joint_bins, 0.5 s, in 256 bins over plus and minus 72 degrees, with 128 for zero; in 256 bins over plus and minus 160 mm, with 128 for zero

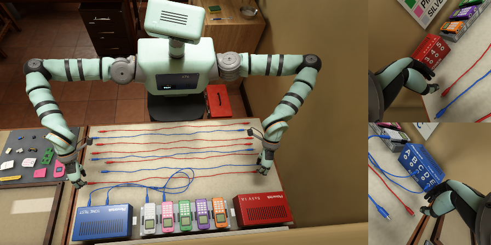R joints 44 103 -42 116 91 -50 47, 489 -396 91, 1 0 -100, 99 10 1, 19, tips 13 24 104, 20 55 106, 6 55 105. L joints 95 99 -93 125 79 -53 70, 490 323 92, 0 0 -100, -100 9 0, 18, tips 13 -24 104, 20 -55 105, 5 -55 105. Torso joints 201. Base. Camera 725 -45 892, -51 7 -86, 8 100 4

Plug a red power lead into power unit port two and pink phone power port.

126 124 126 130 115 125 146 60 128 128 128 128 128 128 128 128 128 122 129 126 127 118 131 138 58 128 128 128 128 128 128 128 128 128 128 128 128 128
